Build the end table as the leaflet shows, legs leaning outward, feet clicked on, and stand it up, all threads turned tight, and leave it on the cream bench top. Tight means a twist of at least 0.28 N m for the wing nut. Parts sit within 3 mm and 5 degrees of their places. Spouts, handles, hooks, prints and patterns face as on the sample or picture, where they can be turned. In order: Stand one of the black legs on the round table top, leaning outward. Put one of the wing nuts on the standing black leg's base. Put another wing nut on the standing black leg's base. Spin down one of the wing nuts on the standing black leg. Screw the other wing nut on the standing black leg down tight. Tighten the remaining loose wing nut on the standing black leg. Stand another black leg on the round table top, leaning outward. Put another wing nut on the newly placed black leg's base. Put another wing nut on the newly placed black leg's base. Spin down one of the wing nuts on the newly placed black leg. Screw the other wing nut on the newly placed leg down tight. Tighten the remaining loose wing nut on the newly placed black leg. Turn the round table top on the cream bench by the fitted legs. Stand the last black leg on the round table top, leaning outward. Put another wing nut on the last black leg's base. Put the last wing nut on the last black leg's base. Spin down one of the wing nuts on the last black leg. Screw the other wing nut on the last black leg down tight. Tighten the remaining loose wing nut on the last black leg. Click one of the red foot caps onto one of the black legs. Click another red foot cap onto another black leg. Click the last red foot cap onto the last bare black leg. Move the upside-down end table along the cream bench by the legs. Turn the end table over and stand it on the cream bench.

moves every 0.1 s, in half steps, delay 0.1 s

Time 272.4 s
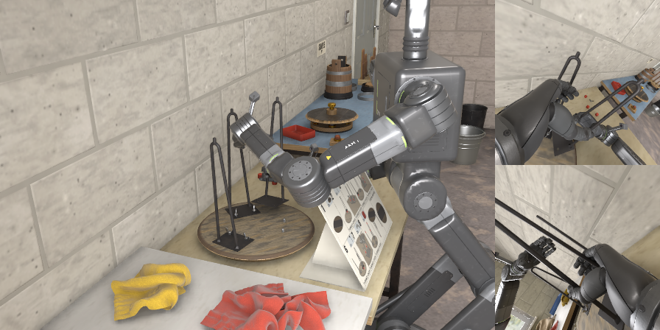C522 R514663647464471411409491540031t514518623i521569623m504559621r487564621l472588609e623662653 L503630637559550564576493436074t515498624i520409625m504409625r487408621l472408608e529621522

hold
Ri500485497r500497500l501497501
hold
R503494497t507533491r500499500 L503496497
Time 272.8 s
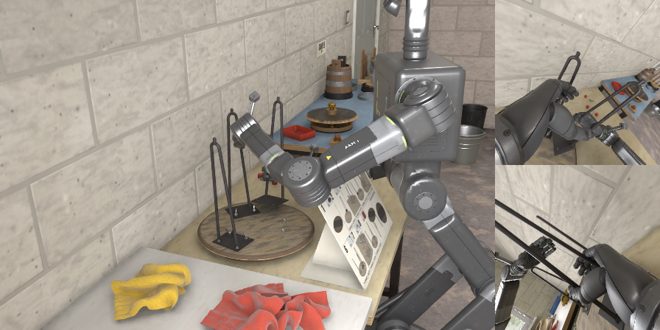C522 R514663647464471411409491540031t514518623i521568623m504559621r487563621l472587609e623662653 L503630637559550564576493436074t515498624i520409625m504409625r487408621l472408608e529621522

R505494495r500503501l501498500 L505494495
R505494495504500501500
Rr501500500
Rr500496499l500498500 L501498498
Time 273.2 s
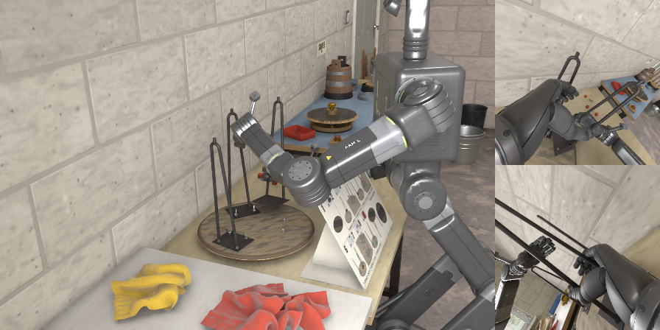C522 R515663647464472411409490540031t514518623i521568623m504559621r487565621l472587608e624662653 L503630637559550564576493436074t515498624i520409625m504409625r487408621l472408608e530621521

hold
Rt506533492l500497501 L502498499
Rm500499500r500501500l500497501 L509502510499504498500
L517508522498510499500
L525514537495518497500
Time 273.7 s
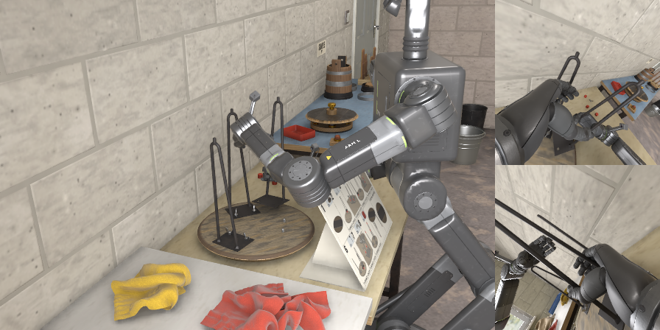C522 R515663647464472411409490540031t515518623i521568623m504558621r487565621l472585609e624662653 L504631638561550562575492434074t515498624i520409625m504409625r487408621l472408608e529621524

Rr500496499l500498500 L530516548493524498500
L533520553493526498500
Ri499485498r500498500 L536522554493526498500
Rr500502501l501497500 L539524552493522498500e497480563
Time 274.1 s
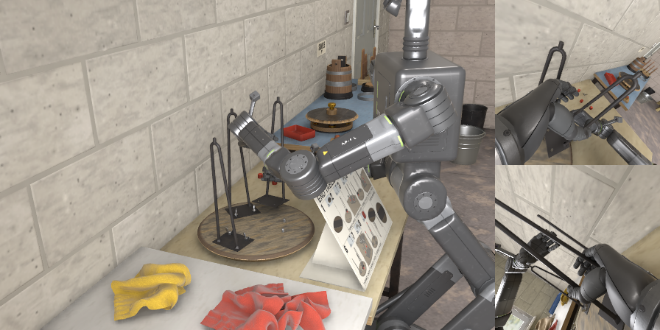C522 R515663647464472411409490540031t515518623i521569623m504558621r487563621l472584609e624662653 L510634647569551551564488424074t515498624i520409625m504409625r487408621l472408608e529620537

L542524547496518499500e493470550
Ri500482496 L541524534e491474527
Rr500498500l500497500 L537522523t500497500i501503500m500503500r500503500l500503501e494486510
L533518514500500500500t500491500i501509500m500508500r500509500l500508501e497492503
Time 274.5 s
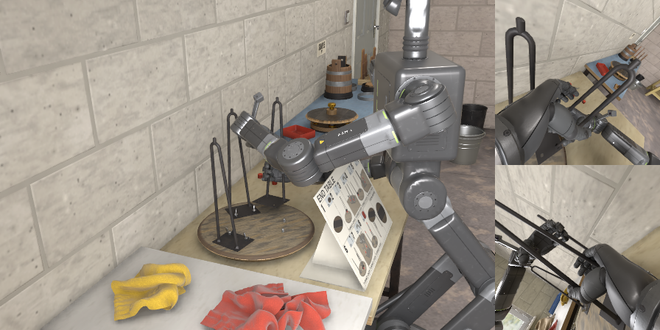C522 R515663647464472411409490540031t514518623i520569624m504558621r487565622l472582608e624662653 L518640655575552542556485419072t515497624i521410625m504409625r487409621l473409609e528616543

L525514510t500487500i500513500m500512500r500513500l500512501e497492503
Ri500484497r501500500l500497501 L516506506t500488500i500513500m500512500r500513500
Lt500489500i500512500m500512500r500512500l500503499
Lt500490500i500512500m500511500r500512500l500491499
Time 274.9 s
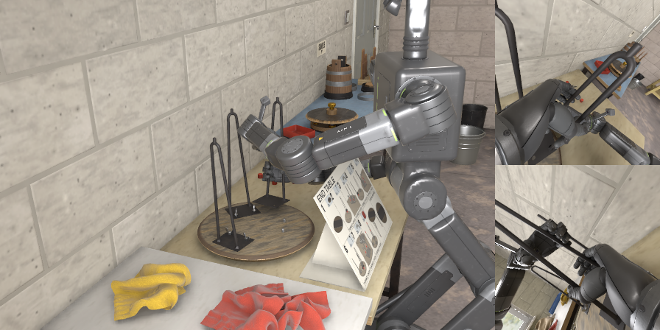C522 R515663647465472411409490540031t514518623i520569624m504558621r487565622l472581609e624662653 L521642657575552542556485419046t515484624i521424625m504422625r487423621l473419610e527615543

Lt500499500i500512500m500511500r500505500
Lt500505500i500512500m500511500r500498500
Li500505500m500510500
Li499500500m500504500
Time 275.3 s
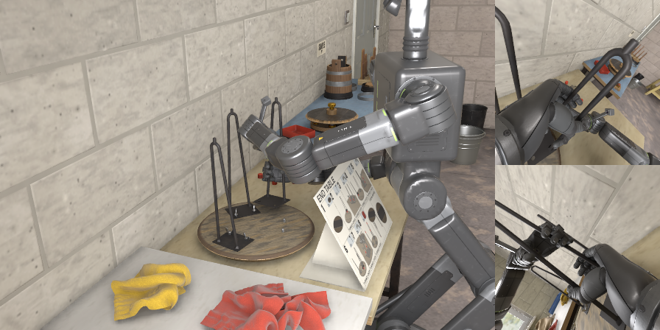C522 R515663647465472411409490540031t515517623i520569624m504558621r488565622l472581609e624662653 L521642657575551542556485419031t515483624i521438626m504437625r487427622l473410609e527615543

Lt500493499i500503499r500501500
Lt502476495i499513496m501503498r500503499
Lt503462488i499520492m501507496r500505499l500501500
Lt503469490i499517493r500504499
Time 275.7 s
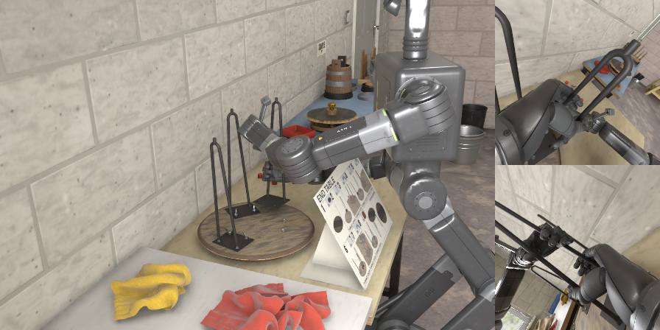C522 R515663647465472411409490539031t515518623i520569624m504558621r488565622l472581609e624662653 L521642657575551542556485419017t516476623i520443624m504443623r487428621l473411609e527615543

R501494498500500500500 Lt502472491r500504500l500501500
Rt507534491m500499499r499499499l500499500 Lt503469489i500514495r500504500l500502501
Lt503465486i499515494m500503499r500504499l500503501
Li499515494r501505499l500502501
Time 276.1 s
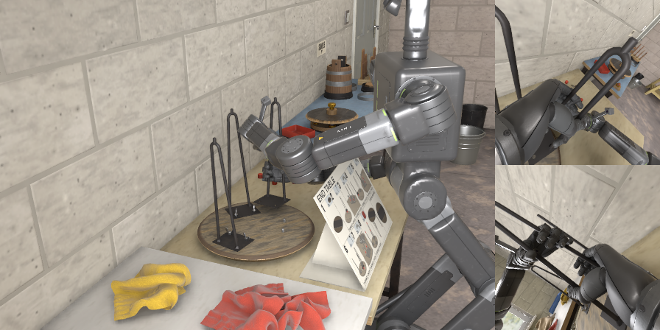C522 R515663647465472411408490539031t515518623i520569624m504557621r487564621l472581609e623662653 L521642657575551542556484418014t516474623i521445622m505445622r487430621l473413610e527615544

Rr500498500l500498500 Ll500499500
Ll500499500
hold
Rt505534491r500502500l500498500
Le496490499
Rr500501500l500497500 Li499513495l500499500e487472497
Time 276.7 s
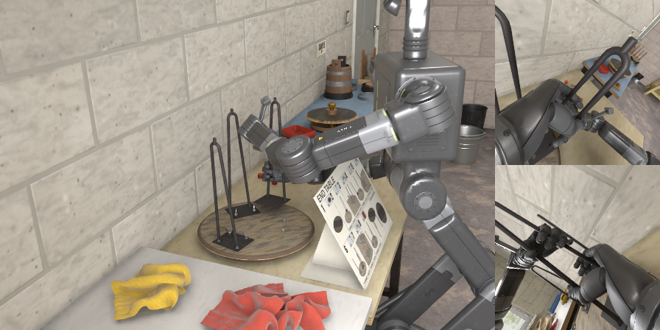C522 R515663647465472411408490539031t515518623i520569624m504557621r487565621l472580608e623662653 L522642657575551541556484418014t516474623i521446622m505445622r488431621l473413610e527615544

Rr501495499 Le482458497
Le481450497
Rr500498500l500497501 Le483448498
Rr499503501 Le484450502
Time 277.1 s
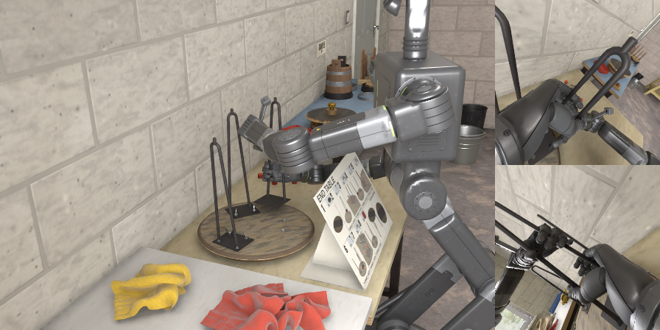C522 R515663647465472411408490539031t515518623i520569624m504557621r487563621l472579609e623662653 L522642657575551541556484418013t516474623i521446622m505445622r488431621l473413610e524606543

Le488458503
Rl500499500
Rr500498499 Lt502466486i499512496r500505499
hold
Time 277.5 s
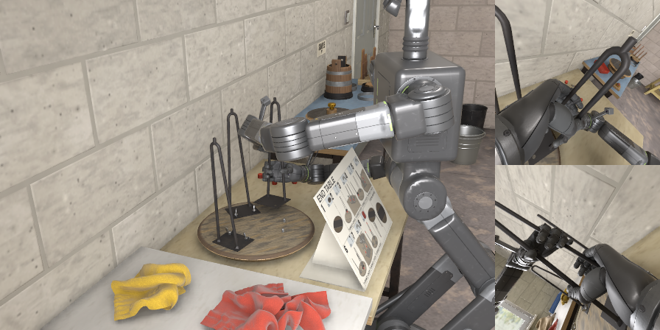C522 R515663647465472411408490539031t515518623i520569624m504557621r487564621l472579608e623662653 L522642657575551541556484418014t516474622i521445622m505445622r488431621l473413610e522601543

hold
R501498498500502500500t502517497i500492499l500499500
Rt501500500i500499500r500501501l500500501
Rt500499500i500501500m500501500r500502501l500501500
R504496499t501500500i500501500m500502500r500503500l500502500
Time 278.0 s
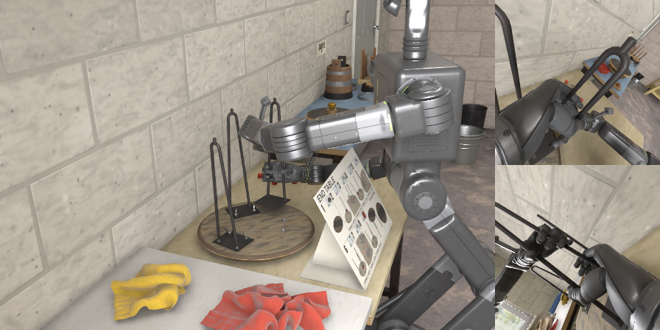C522 R515663647465471411409490539035t515514623i520572624m504557620r487565621l471580609e623662653 L522643657575551541556484419013t515473622i521445622m505446621r488431621l473413610e522601543

Rt501500500i500501500m500503500r500503500l500502500
Rt500499500i501500500m500503500r500504500l500503500 Lt505471489i499510497m500501500r500505499l500501500
R503500497t499493501i501507501m500515503r500512500l501507500 L498492499t503477490i499509498m500506499r500502500
Rt499485501i502516501m500526504r500520500l500511499 Lt503477490i499510497m500506499r500502500
